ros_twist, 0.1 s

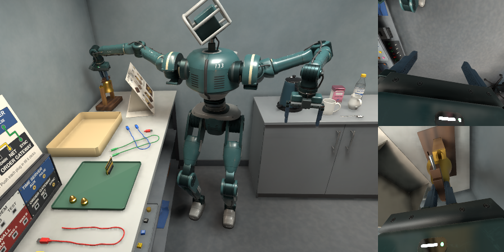R -94 -799 213, -25 -4 -97, 16 -99 0, 18. L 295 454 236, 0 0 -100, 0 100 0, 110. Base. Camera 1318 325 750, -82 -30 -49, -32 95 -4

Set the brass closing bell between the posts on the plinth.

right_twist: {linear: {x: -0.009, y: -0.020, z: -0.037}, angular: {x: 0.00, y: 0.00, z: 0.00}}
right_gripper: {position: 0.000}
left_twist: {linear: {x: 0.000, y: 0.000, z: 0.000}, angular: {x: 0.00, y: 0.00, z: 0.00}}
left_gripper: {position: 0.110}
cmd_vel: {linear: {x: 0.000, y: 0.000}, angular: {z: 0.00}}
